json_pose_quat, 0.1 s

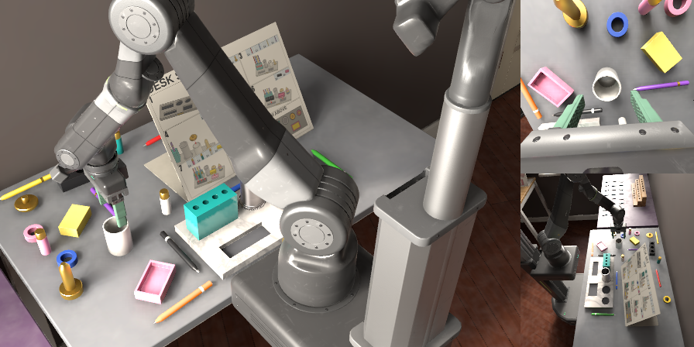R 477 208 919, 0 -1 -100, 100 -4 0, 74. Base. Camera -517 577 1926, 59 -45 -67, -62 -78 -2
{"arm": {"position": [0.477, 0.208, 0.919], "rotation": [0.002, 0.722, 0.692, -0.003], "gripper": 0.074}, "base": [0.000, 0.000, 0.000]}

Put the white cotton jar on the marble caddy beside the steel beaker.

{"arm": {"position": [0.478, 0.210, 0.913], "rotation": [0.001, 0.722, 0.691, 0.000]}}
